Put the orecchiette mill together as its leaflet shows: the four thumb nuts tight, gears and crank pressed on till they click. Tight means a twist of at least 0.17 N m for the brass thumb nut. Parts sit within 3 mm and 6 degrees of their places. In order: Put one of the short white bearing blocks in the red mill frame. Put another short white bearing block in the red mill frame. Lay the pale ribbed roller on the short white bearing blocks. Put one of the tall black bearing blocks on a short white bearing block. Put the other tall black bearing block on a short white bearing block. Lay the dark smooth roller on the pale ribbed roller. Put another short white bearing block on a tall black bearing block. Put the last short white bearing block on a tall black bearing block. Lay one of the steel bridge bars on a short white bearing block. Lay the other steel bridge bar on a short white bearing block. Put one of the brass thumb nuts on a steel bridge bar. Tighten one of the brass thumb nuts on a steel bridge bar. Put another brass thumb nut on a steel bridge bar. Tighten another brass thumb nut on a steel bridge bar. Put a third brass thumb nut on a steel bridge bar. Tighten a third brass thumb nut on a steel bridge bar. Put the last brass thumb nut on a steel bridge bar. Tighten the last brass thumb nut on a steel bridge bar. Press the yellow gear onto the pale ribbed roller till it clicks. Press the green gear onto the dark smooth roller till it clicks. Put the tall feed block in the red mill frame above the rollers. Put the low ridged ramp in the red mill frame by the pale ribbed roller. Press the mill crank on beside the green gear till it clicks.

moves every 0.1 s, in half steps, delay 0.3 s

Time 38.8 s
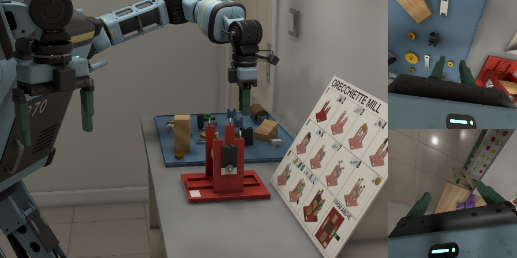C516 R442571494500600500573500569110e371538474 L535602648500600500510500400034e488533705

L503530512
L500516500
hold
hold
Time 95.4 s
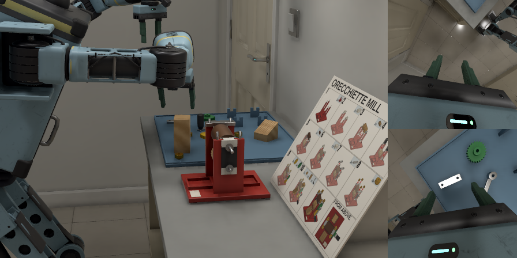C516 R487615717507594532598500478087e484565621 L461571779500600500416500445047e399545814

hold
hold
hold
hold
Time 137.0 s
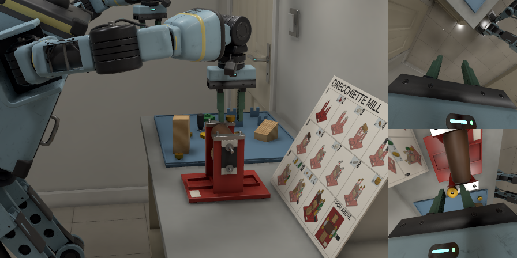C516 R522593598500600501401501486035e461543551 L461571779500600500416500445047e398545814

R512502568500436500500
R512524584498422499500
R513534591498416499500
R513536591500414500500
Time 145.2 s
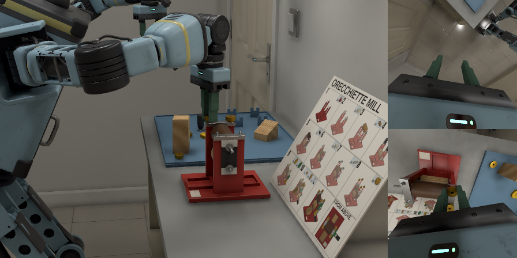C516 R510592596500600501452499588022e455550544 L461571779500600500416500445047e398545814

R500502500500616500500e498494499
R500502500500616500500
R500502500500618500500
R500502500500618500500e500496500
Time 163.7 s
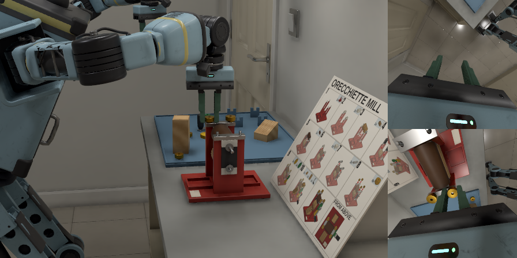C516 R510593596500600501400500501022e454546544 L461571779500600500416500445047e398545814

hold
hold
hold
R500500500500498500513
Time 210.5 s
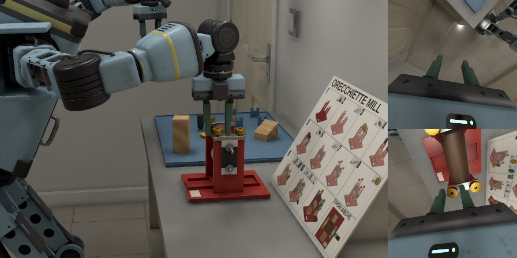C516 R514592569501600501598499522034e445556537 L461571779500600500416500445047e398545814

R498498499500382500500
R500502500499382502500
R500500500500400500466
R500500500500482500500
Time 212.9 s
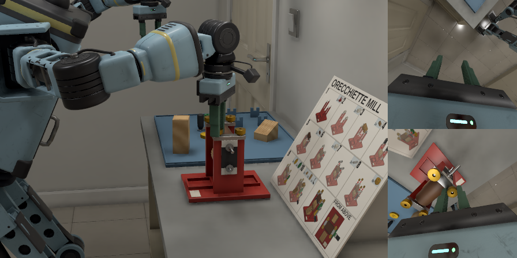C516 R513593569500600501453501412022e446556537 L461571779500600500416500445047e398545814

R501500498498618499500
R500500500500616500500
R500500500500608500500
R500500500500568500500
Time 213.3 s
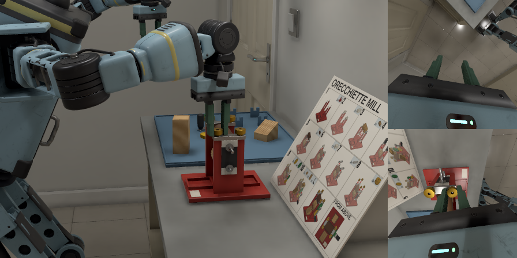C516 R513593569500600501402501481022e445556537 L461571779500600500416500445047e398545814

R500500500500524500500
hold
hold
R500500500500450500512
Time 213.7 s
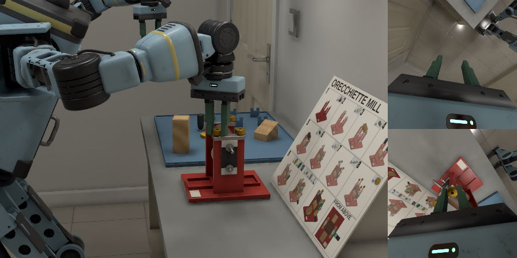C516 R513593569501600501409500542022e445556537 L461571779500600500416500445047e398545814

R501500498500402500500e502494501
R501500498500386500500
R500500500500384500500
R500500500500382500500
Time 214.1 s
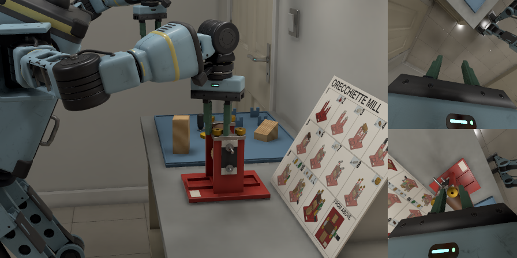C516 R513593569500600501402500518034e445556537 L461571779500600500416500445047e398545814

R500500500500382500500
R500500500500384500500
R500500500500384500500e500496500
R502500501500382500500
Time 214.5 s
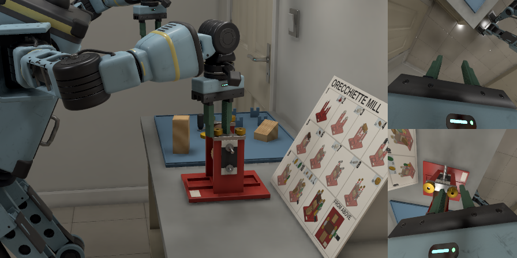C516 R514593568500600501424501435034e445556537 L461571779500600500416500445047e398545814

R502500501500384500500
R500502500500382500500
R500500500500384500500
R500498500500384500500e500496500
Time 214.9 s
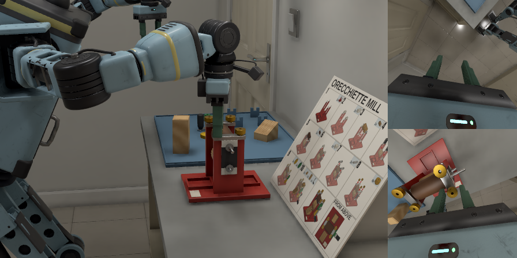C516 R514593569500600501502501400034e446556537 L461571779500600500416500445047e398545814

R499500502500384500500
R500500500500382500500
R500500500500382500500
R500500500502382501500
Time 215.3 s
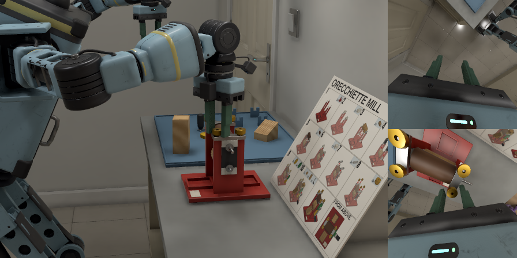C516 R514593569500600500578500438034e446556537 L461571779500600500416500445047e398545814

R500500500500384500500e500496500
R500500500500384500500
R500500500500382500500
R498502499499384502500
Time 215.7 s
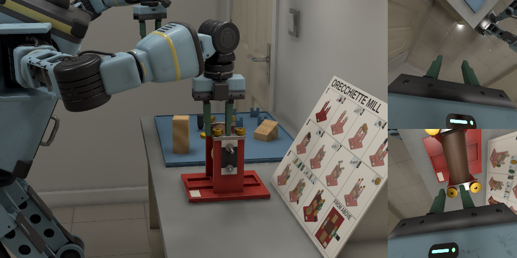C516 R514593569500600501598499522034e446557537 L461571779500600500416500445047e398545814

R500500500500384500500
R500500500500382500500
R498500499500400500466e500494500
R500500500500482500500
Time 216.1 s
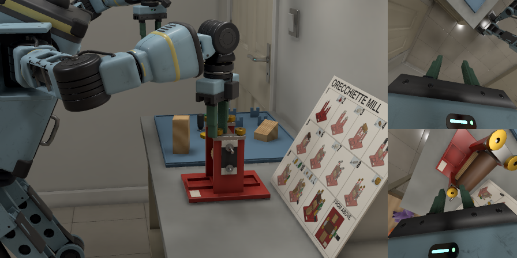C516 R513593569500600501545499590034e446557537 L461571779500600500416500445047e398545814

R500498500500570500500
R502500501500610500500
R502500501500616500500
R502500501500618500500
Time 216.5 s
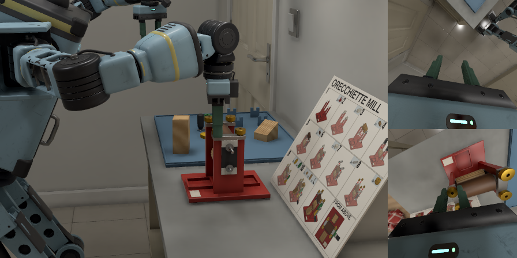C516 R513593569501600501509499600024e445556537 L461571779500600500416500445047e398545814

R502500501500616500500e502494501
R502500501500616500500
R502498501500618500500
R502498501500618500500
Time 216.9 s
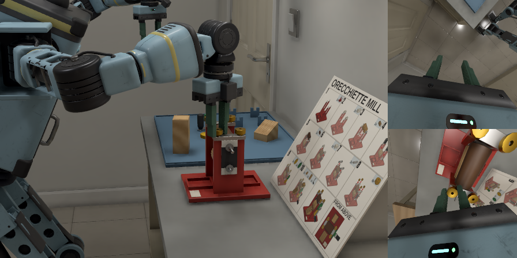C516 R513593569500600501582499557024e446557537 L461571779500600500416500445047e398545814

R502500501500616500500
R502500501500616500500e502494501
R502500501500618500500
R502500501500616500500
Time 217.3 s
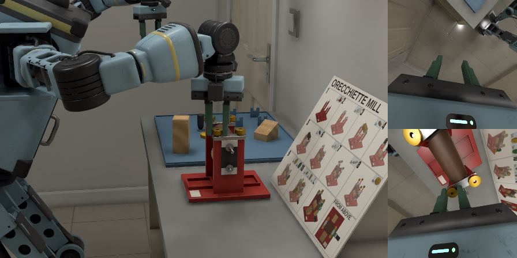C516 R513593569500600501596500472024e445557537 L461571779500600500416500445047e398545814

R503500499500616500500
R503500499500618500500
R501500498500618500500e502494501
R500500500500618500500
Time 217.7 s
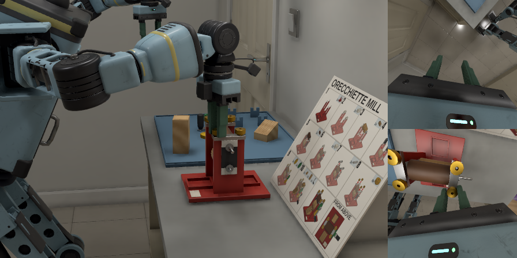C516 R513593569500600501539501408024e445556537 L461571779500600500416500445047e398545814

R500500500500618500500
R500500500500616500500
R500500500500616500500
R500500500500618500500e502494501
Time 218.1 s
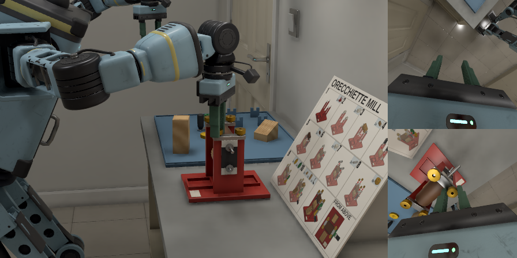C516 R513593569500600501453501412024e445556537 L461571779500600500416500445047e398545814

R500500500500618500500
R500500500500618500500
R500500500500608500500
R500498500500568500500
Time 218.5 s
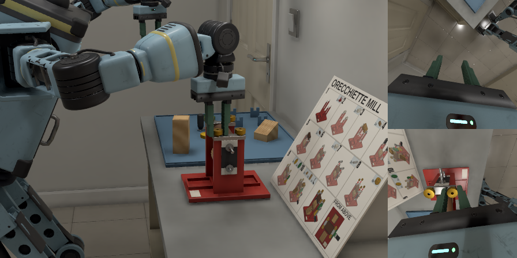C516 R513593569501600501402501481024e445556537 L461571779500600500416500445047e398545814

hold
hold
hold
hold
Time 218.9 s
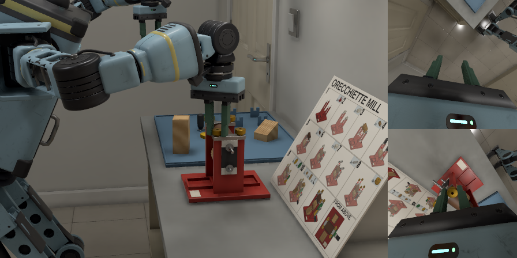C516 R513593569501600501409500542024e445556537 L461571779500600500416500445047e398545814

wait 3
R500496500500452500510
R500496500500402500500
R500500500500384500500e502494501
R500502500500384500500
R500500500500384500500
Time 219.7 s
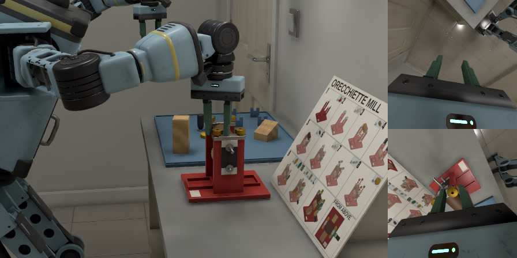C516 R513592569501600501402500518034e445556537 L461571779500600500416500445047e398545814

R500500500500382500500
R502500501500384500500
R500500500500384500500
R500500500500382500500e502496501
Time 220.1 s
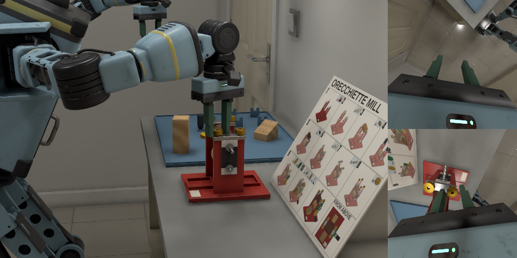C516 R513593569500600501423501436034e445556537 L461571779500600500416500445047e398545814

R500500500500382500500
R500500500500384500500
R500500500500384500500
R500500500500382500500
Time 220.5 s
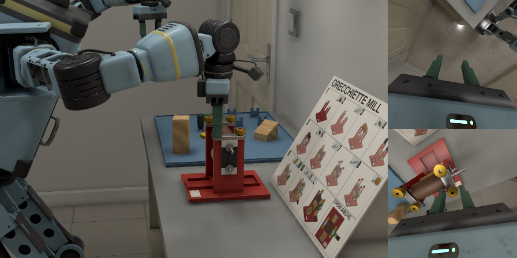C516 R514593569500600501513501401034e446556537 L461571779500600500416500445047e398545814

R500500500500382500500
R500500500500384500500e500494500
R500500500500384500500
R500500500500384500500
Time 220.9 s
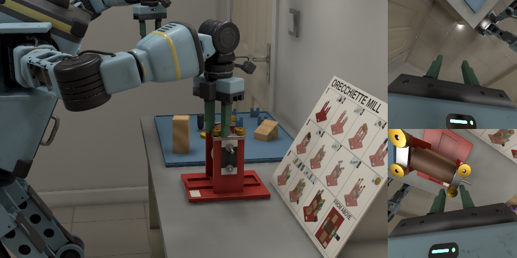C516 R514593569500600501579500439034e446557537 L461571779500600500416500445047e398545814

R500502500500382500500
R500500500500384500500
R500498500500384500500
R500500500499382502500e502498501
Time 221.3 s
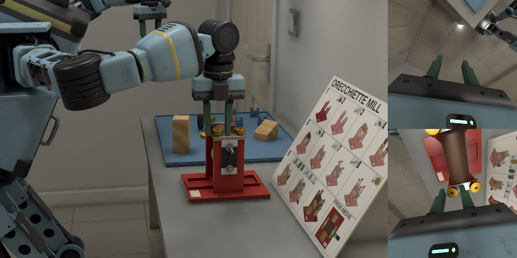C516 R514593569501600501598499522034e446556537 L461571779500600500416500445047e398545814

R500500500499382502500
R500500500500384500500
R500500500500400500466
R500500500500482500500
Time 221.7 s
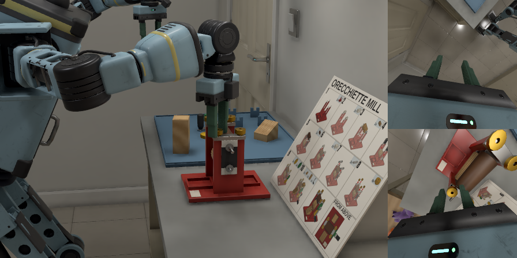C516 R514593569500600500544499590034e446557537 L461572779500600500416500445047e398545814

R500500500500568500500e502494501
R499500502500610500500
R499500502500618500500
R499500502500618500500
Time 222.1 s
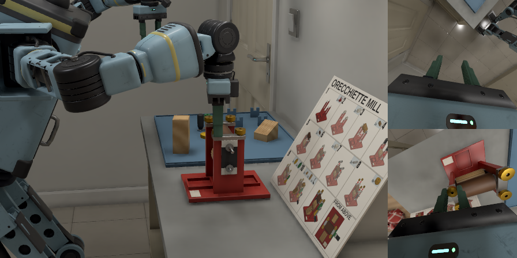C516 R514593569501600501508499600023e446557537 L461571779500600500416500445047e398545814

R499500502500616500500
R501500503500616500500e500494500
R501500503500618500500
R501500503500618500500
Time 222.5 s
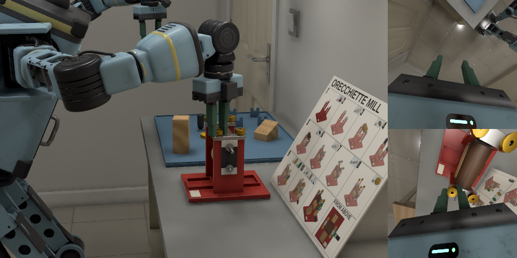C516 R513593568500600501582499557022e446557537 L461571779500600500416500445047e398545814

R502500501500616500500
R502500501500616500500
R502500501500618500500e498496499
R502500501498618499500
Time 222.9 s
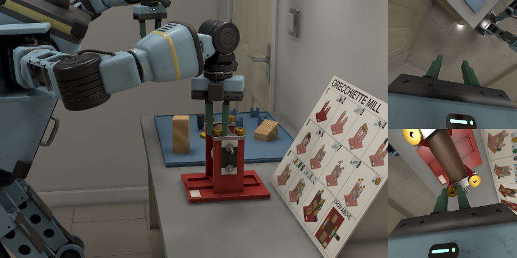C516 R513593568500600501596500472022e446556537 L461571779500600500416500445047e398545814

R502500501498616499500
R502500501498616499500
R503500499498618499500
R503500499498618499500e502494501
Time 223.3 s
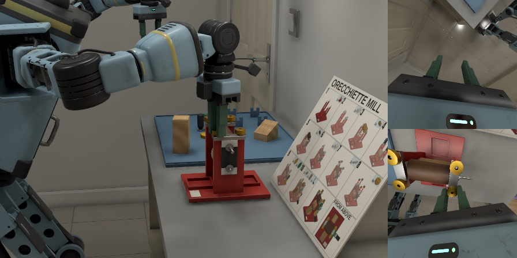C516 R513593569500600501539501408022e446556537 L461571779500600500416500445047e398545814

R503500499498618499500
R503500499498618499500
R503500499498618499500
R501500498498618499500
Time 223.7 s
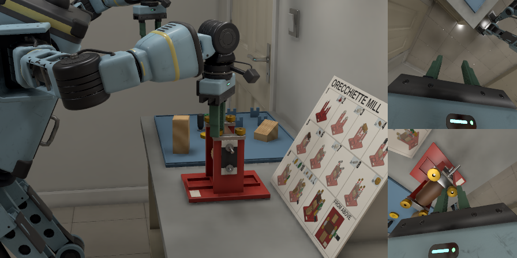C516 R513593569500600501453501412022e445556537 L461571779500600500416500445047e398545814

R501500498498612499500
R501500498500586500500e500494500
R501500498500556500500
R500500500500490500500
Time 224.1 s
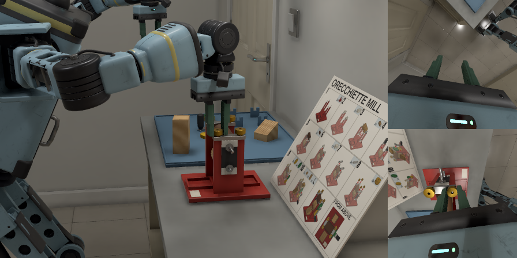C516 R513593569500600501402501479022e445556537 L461571779500600500416500445047e398545814

hold
hold
hold
hold
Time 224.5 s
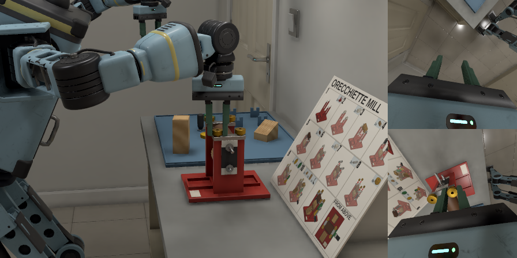C516 R513593569500600501400500499023e445556537 L461571779500600500416500445047e398545814

R500500500500498500513
hold
hold
R500500500500498500500
R500496500
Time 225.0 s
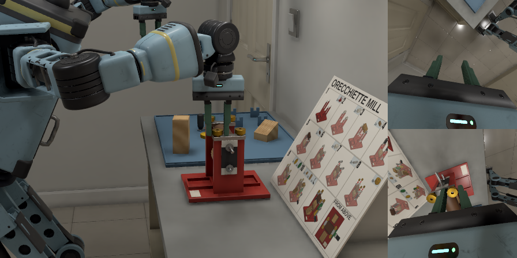C516 R513593569501600501400501498034e445556537 L461571779500600500416500445047e398545814

R500478500
R500456504
R499438523500494496500
R497434547499484491529
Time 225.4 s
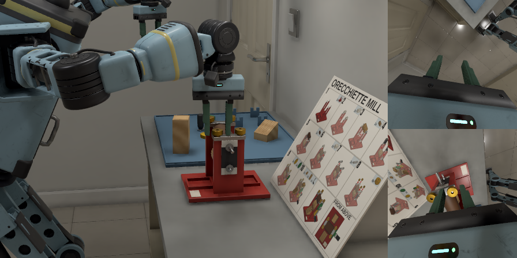C516 R513592569500600501400500497035e445556537 L461571779500600500416500445047e398545814

R496468581500466485500
R494506611499448478500
R491528622496444474500
R490532629494444473500
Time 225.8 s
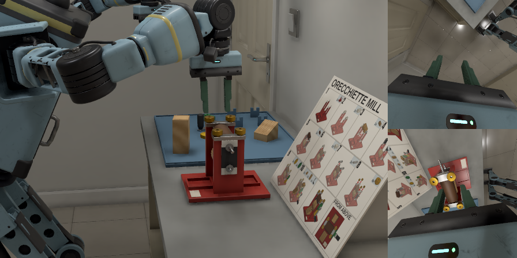C516 R513579576506600501401506488045e448553538 L461571779500600500416500445047e398545814

R491532627491446475500
R491530627490448474500e544504534
R489530626488448473500e552502546
R489528626484450471500e560504558
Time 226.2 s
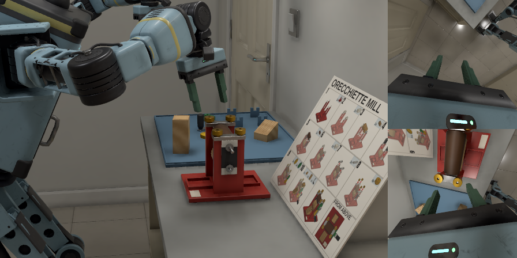C516 R510585603524597503417522449064e452555541 L461571779500600500416500445047e398545814

R488530628481450472500e567510572
R491528627481452474500e568508586
R491530627477452473500e566502600
R489528626475454472500
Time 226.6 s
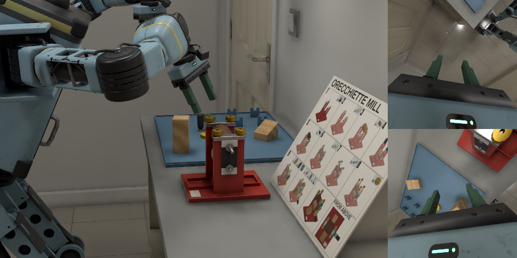C516 R508592631542590505449529419064e464556552 L461571779500600500416500445047e398545814

R490528624471456470500
R492532621471456470500
R496540605474464476500e529504610
R504552582478474480500e517510592
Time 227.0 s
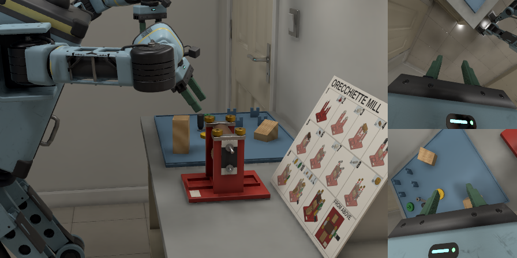C516 R505598658558581507486519403064e478557574 L461571779500600500416500445047e398545814

R514564549488486488500e508528551
R520570519497494497500e501536522
R519558502
R512536498
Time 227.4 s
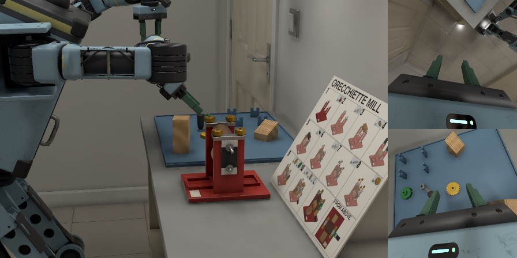C516 R505608680570571509512500401064e484558599 L461571779500600500416500445047e398545814

R505518498
hold
hold
hold
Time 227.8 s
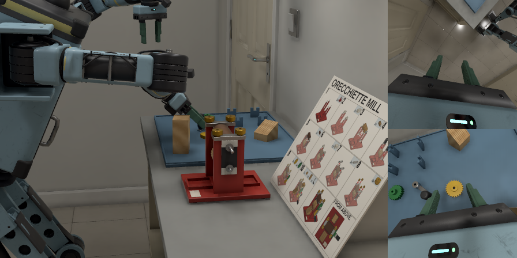C516 R508619681570571509513500401064e484565602 L461571779500600500416500445047e398545814

hold
hold
hold
R500502500
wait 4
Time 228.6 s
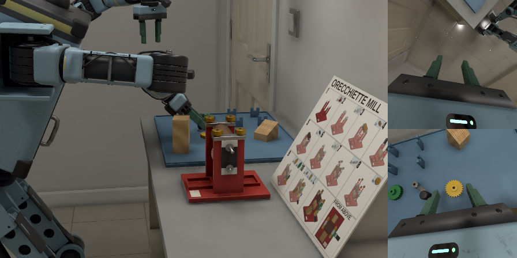C516 R508619681570571509513500401064e484565602 L461571779500600500416500445047e398545814

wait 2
R511510500499488502500
R522522501501478503500
R522530499501482503500
R517530501
R510522502500498500500
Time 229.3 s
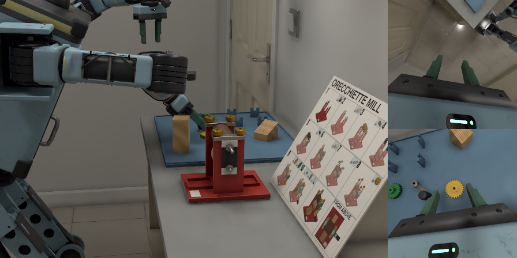C516 R510621681569571513519500402064e484565601 L461571779500600500416500445047e398545814

R504512502
hold
R500502500
R500502500500500500460
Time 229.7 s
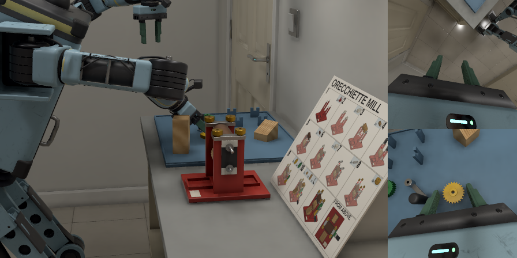C516 R513626681567572518525500403064e484568597 L461571779500600500416500445047e398545814

R500500500500500500460
R500498500500500500460
R500498500500500500460
R500500500500500500490
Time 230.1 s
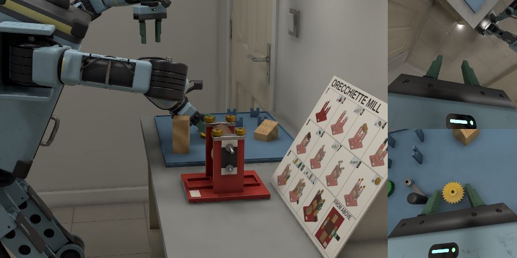C516 R513627681567572518525500403053e484569597 L461571779500600500416500445047e398545814

R500500500500500500490
R500500500500500500490
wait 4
R500478500
R501454498e502466494
R502422490e501448487
R503402477502502501500e496442468
